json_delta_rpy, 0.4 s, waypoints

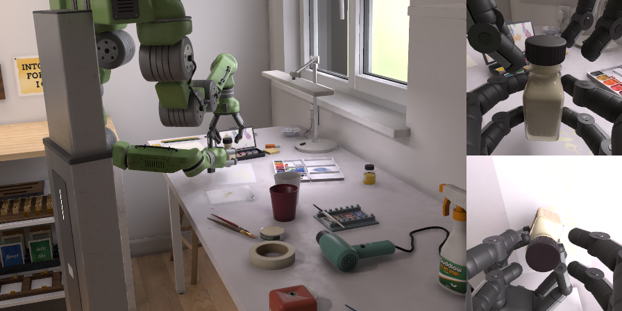R 470 211 130, 0 -1 -100, 83 -56 0, 46, tips 19 -31 147, 18 31 147, -18 31 147, -18 -31 147. L 459 203 75, 81 56 -17, 57 -82 0, 27, tips 18 21 145, 18 -22 146, -18 -23 146, -18 22 146. Base. Camera -527 -1574 649, 48 84 -27, 86 -51 -5

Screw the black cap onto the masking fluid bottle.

{"right": {"position": {"x": 0.0, "y": -0.2, "z": 0.1}, "rotation": {"roll": 0.1, "pitch": 0.1, "yaw": 0.6}, "grip": 0.35, "thumb": {"thumb_x": 0.0, "thumb_y": 0.2, "thumb_z": 0.0}, "index": {"index_x": 0.0, "index_y": -2.0, "index_z": 0.0}, "middle": {"middle_x": 0.0, "middle_y": -1.0, "middle_z": 0.0}, "ring": {"ring_x": 0.0, "ring_y": 0.1, "ring_z": 0.1}}, "left": {"position": {"x": -0.1, "y": 0.0, "z": 0.3}, "grip": 0.10, "thumb": {"thumb_x": -0.4, "thumb_y": -32.3, "thumb_z": -16.2}, "index": {"index_x": 1.0, "index_y": 45.8, "index_z": -28.0}, "middle": {"middle_x": 1.0, "middle_y": 47.0, "middle_z": -29.0}, "ring": {"ring_x": 1.0, "ring_y": -45.9, "ring_z": -28.0}}, "base": {"forward": -0.2, "left": -0.2, "turn_left": 0.0}}
